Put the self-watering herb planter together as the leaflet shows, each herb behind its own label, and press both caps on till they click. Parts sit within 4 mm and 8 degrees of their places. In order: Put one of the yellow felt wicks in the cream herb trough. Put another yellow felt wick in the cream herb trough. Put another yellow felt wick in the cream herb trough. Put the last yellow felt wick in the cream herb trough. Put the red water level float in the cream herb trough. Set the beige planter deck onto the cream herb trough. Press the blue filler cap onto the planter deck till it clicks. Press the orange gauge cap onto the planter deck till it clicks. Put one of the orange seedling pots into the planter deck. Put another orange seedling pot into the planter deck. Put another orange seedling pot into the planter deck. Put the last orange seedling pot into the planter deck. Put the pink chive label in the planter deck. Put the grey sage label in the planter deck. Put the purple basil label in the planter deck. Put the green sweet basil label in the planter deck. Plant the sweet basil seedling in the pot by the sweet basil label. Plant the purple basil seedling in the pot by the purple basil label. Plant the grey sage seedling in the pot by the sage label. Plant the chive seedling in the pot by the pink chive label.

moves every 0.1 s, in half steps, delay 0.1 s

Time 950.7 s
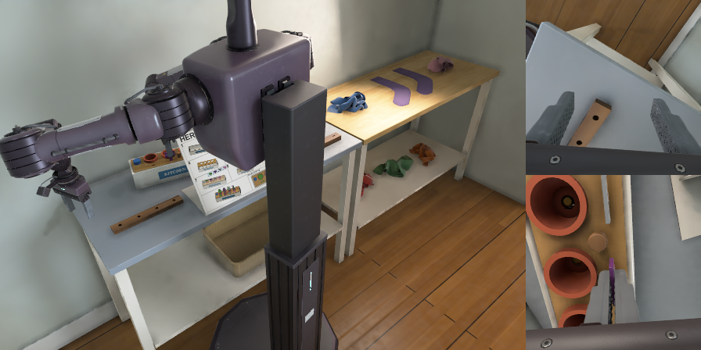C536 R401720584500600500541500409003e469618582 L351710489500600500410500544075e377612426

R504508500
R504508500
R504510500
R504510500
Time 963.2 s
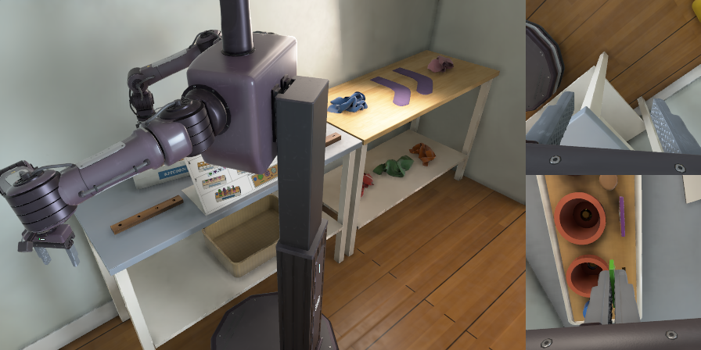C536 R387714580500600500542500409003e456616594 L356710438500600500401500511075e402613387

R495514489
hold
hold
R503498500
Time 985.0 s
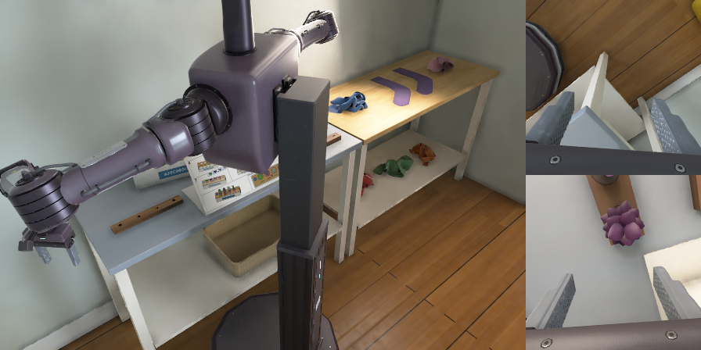C536 R501708641500600500541500409076e549605597 L356710438500600500401500511075e402613387

R534510489
R513506487
R504502493500502500500
hold
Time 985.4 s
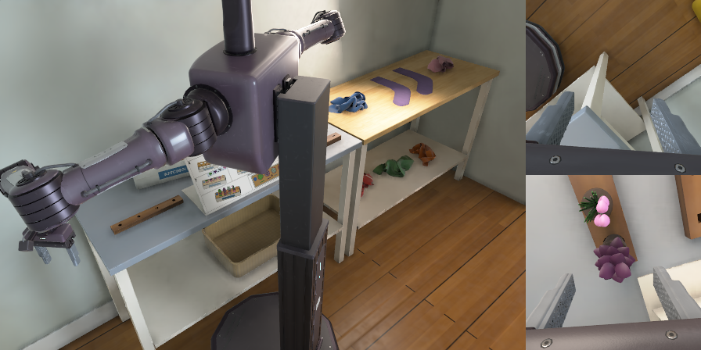C536 R509710641500600500541500409076e553604594 L356710438500600500401500511075e402613387

R501498499
hold
hold
R500498497
R499498496
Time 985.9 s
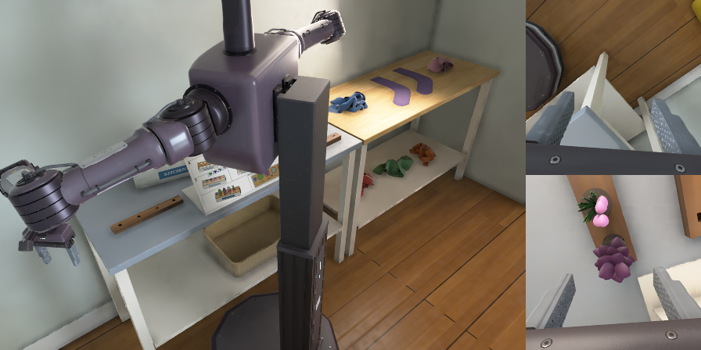C536 R509710641500600500540500408076e553604594 L356710438500600500401500511075e402613387

R499498496
hold
hold
R503516497
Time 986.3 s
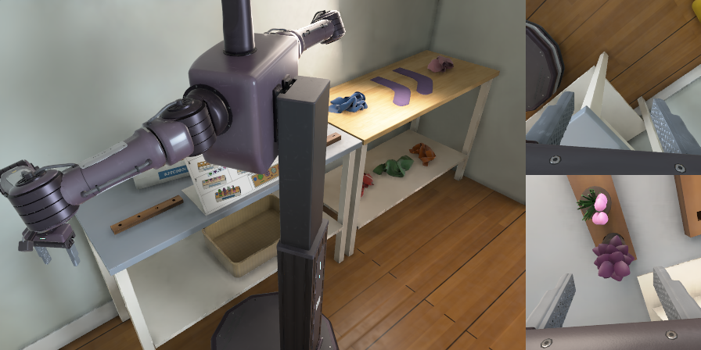C536 R509710641500600500540500408076e553604594 L356710438500600500401500511075e402613387

R503538497
R503556497
R500566497
R501572499
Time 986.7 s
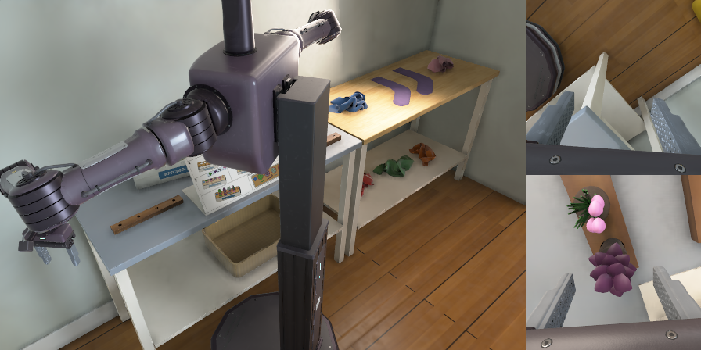C536 R509720641500600499540499408076e550605597 L356710438500600500401500511075e402613387

R501568499
R501544499
R500520497e477498514
R501506496
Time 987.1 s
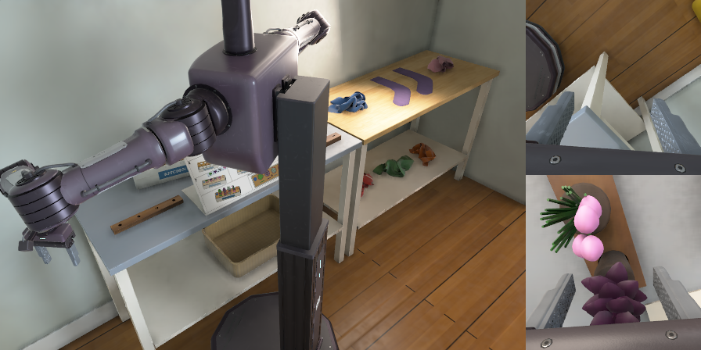C536 R509733641500600499540499408076e541607603 L356710438500600500401500511075e402613387

hold
hold
hold
R501498499501500499496
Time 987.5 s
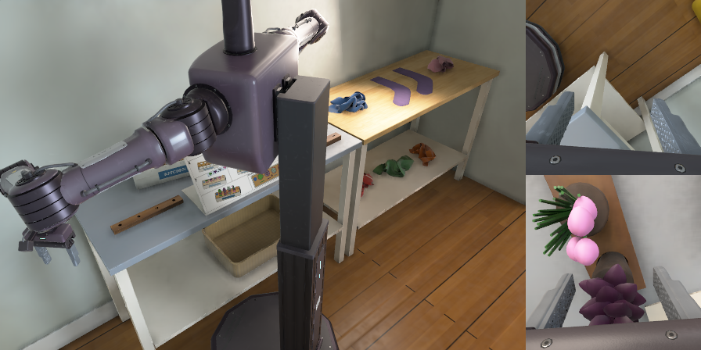C536 R509733641500600500540500408076e540606603 L356710438500600500401500511075e402613387

hold
hold
R500498497
hold
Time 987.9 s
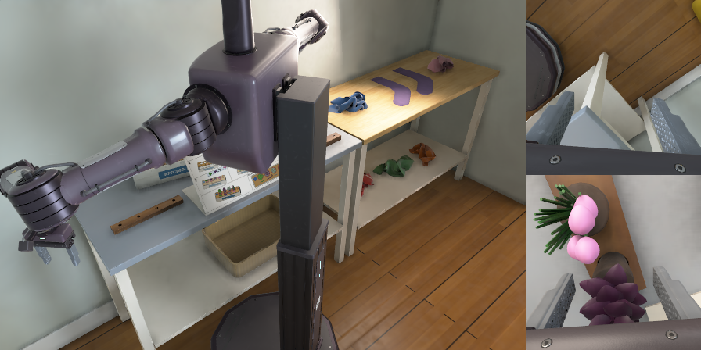C536 R509733641500600500540500408072e540606603 L356710438500600500401500511075e402613387

R501498499500500500496
hold
R501498499500500500496
hold
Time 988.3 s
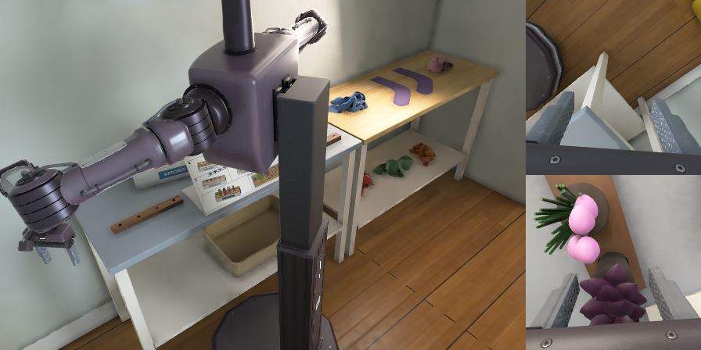C536 R509733641500600500540500408064e540606603 L356710438500600500401500511075e402613387

R500498497501500501496
hold
R501498499500500500496
hold
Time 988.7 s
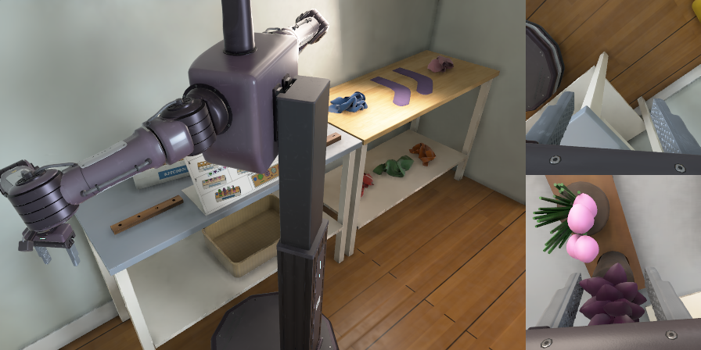C536 R509733641500600500540500408056e540606603 L356710438500600500401500511075e402613387

R501500499500500500496
hold
R503498497500500500496
hold
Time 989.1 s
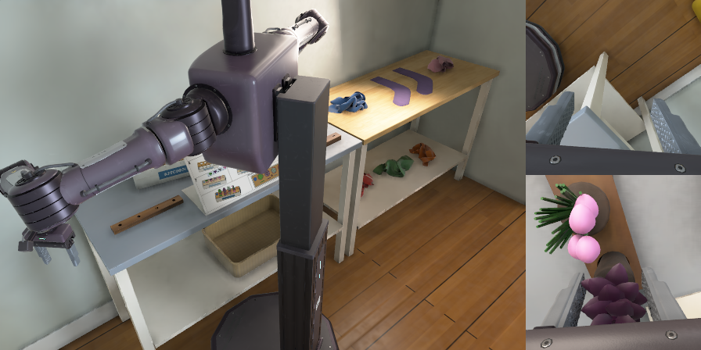C536 R509733641500600500540500408054e540606603 L356710438500600500401500511075e402613387

R501498499500500500496
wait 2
R500480497
R499458499
R489438505
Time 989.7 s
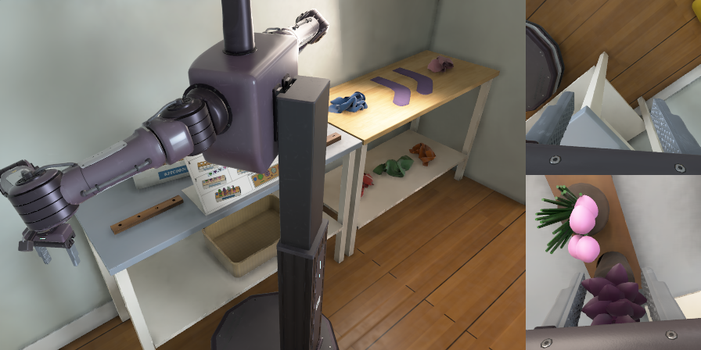C536 R509732641500600500540500408053e541606603 L356710438500600500401500511075e402613387

R472428511
R436436492
R406452466
R390460453
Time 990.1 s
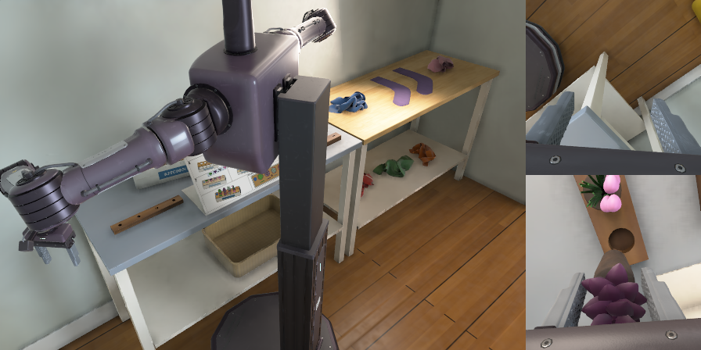C536 R502718641500600500540500408053e545604600 L356710438500600500401500511075e402613387

R389460449
R393460448
R396460448
R395462449
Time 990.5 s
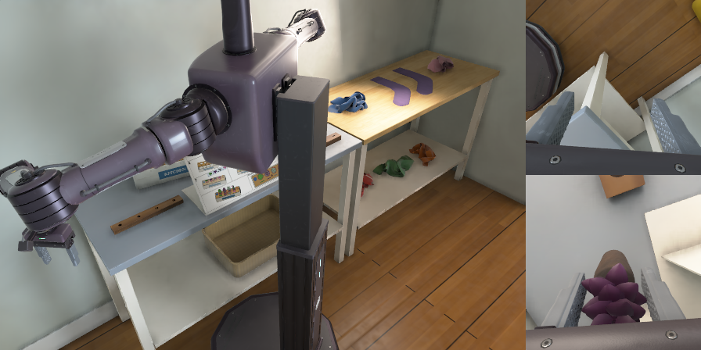C536 R477709631500600500540500408053e537605605 L356710438500600500401500511075e402613387

R393464448
R392468449
R392474449
R390486447
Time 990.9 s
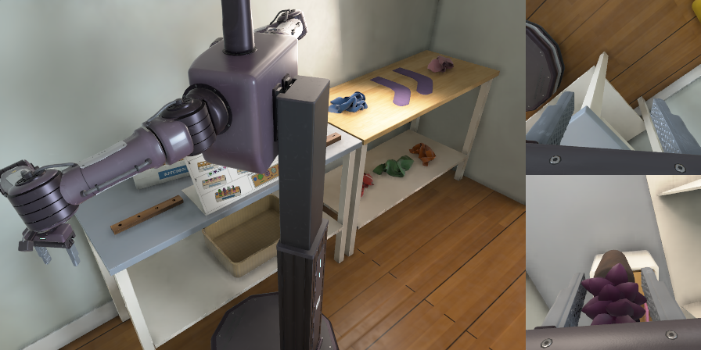C536 R453702620500600500540500408053e522607611 L356710438500600500401500511075e402613387

R389496446
R389506446e384508498
R390512447e383506488
R392514449e382508478
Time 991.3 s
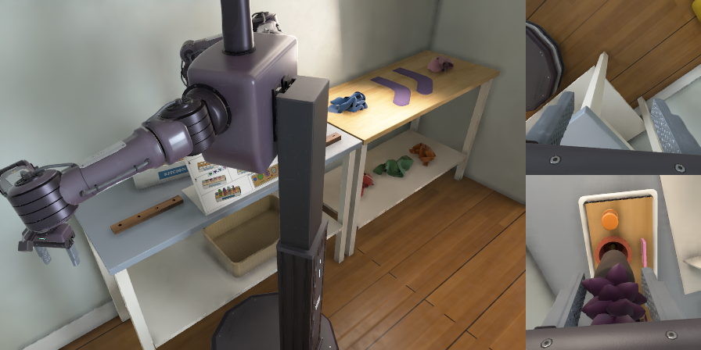C536 R428701609501600500540500408053e498608612 L356710438500600500401500511075e402613387

R395516449
R406514455
R424516462
R449518474500498503500
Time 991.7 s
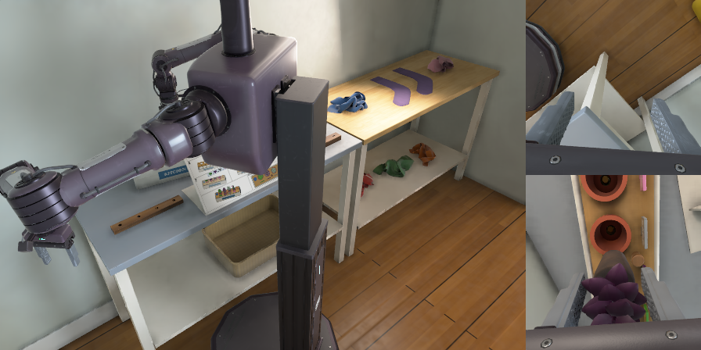C536 R405705598501600500540500408053e474611606 L356710438500600500401500511075e403613387

R472522485
R489514494
hold
hold
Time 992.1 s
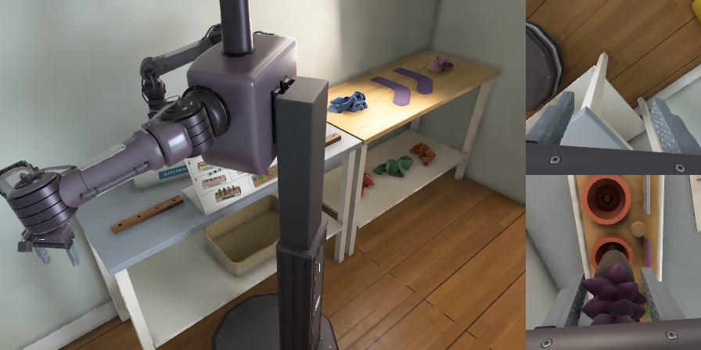C536 R396709594500600500541500409053e466613602 L356710438500600500401500511075e403613386

hold
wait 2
R504498501
R506500503
hold
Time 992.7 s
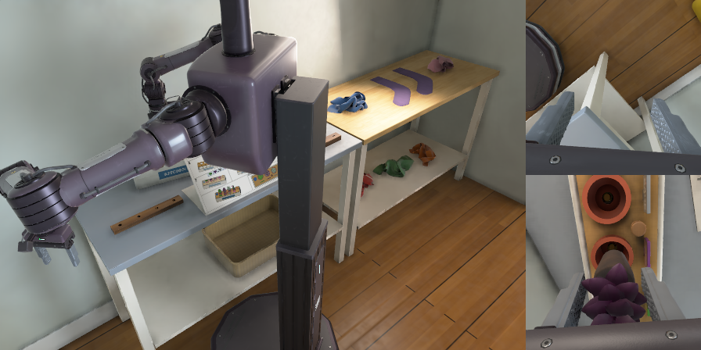C536 R397709595500600500541500409053e466613602 L356710438500600500401500511075e403613387

R503498500
hold
hold
R501504501
R501512501
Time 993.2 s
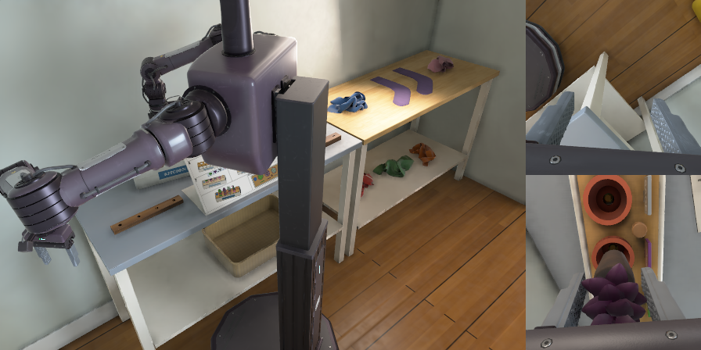C536 R397709595500600500541500409053e466613602 L356710438500600500401500511075e403613387

R503528500
R503540500
R504544501
R503542500
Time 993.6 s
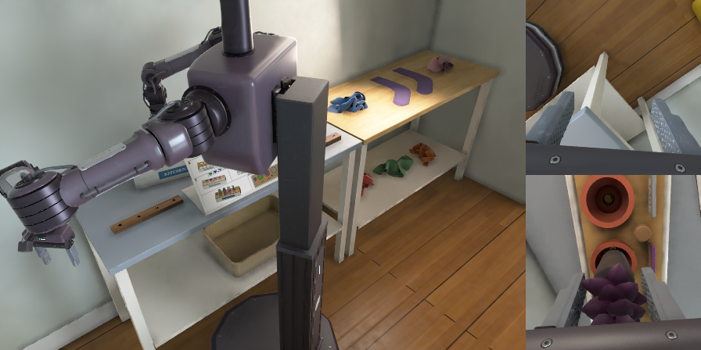C536 R397715595500600500541500409053e465616601 L356710438500600500401500511075e403613387

R503530500
R503518500
R503508500
hold
